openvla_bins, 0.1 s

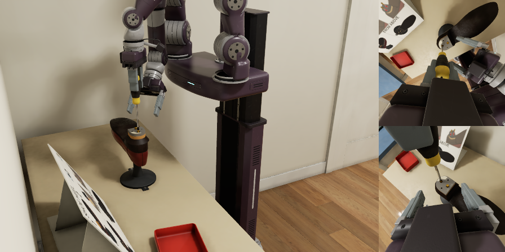R -167 -55 1424, -21 92 -33, -95 -12 29, 94. L -179 -136 1331, 1 92 39, 27 -38 88, 29. Base. Camera 795, -1 -92 -40

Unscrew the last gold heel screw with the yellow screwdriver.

128 128 128 128 128 128 254 127 128 129 128 85 109 0 128 128 128
